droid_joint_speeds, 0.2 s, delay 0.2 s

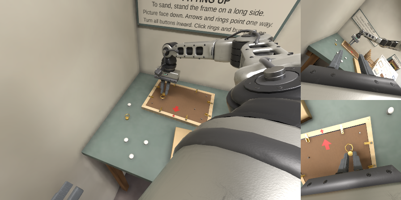R joints 55 74 -73 74 -84 75 -114, 394 -490 66, -6 18 -98, 94 34 0, 14. L joints -29 9 -7 124 92 -58 -52, 283 18 151, 35 -93 0, -78 -30 55, 49. Torso joints 484. Base. Head -47 46. Camera 95 -59 539, 47 -51 -72, -73 -68 0

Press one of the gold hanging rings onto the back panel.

[-0.11, -0.09, -0.03, -0.07, -0.01, -0.15, -0.01, 1.00, 0.00, 0.00, 0.00, 0.00, 0.00, 0.00, 0.00, 0.56, 0.000, 0.000, 0.000, 0.00, 0.00, 0.00]
